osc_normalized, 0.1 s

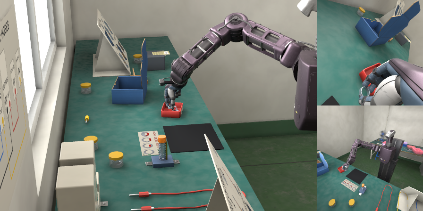R 560 -269 82, 0 0 -100, 43 -90 0, 15, tips 13 25 105, 21 52 106, 5 52 106, -8 34 50, -18 33 46. Base. Camera 332 1583 819, 14 -92 -37, -99 -14 -2

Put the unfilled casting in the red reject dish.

[0.027, -0.162, -0.016, 0.010, 0.000, -0.072, 0.99, 0.000, 0.000, 0.000, 0.000, 0.000, 0.000, 0.000, 0.000, 0.000, 0.000, 0.000, 0.000, 0.000, 0.000, 0.000, 0.000, 0.000, 0.000]
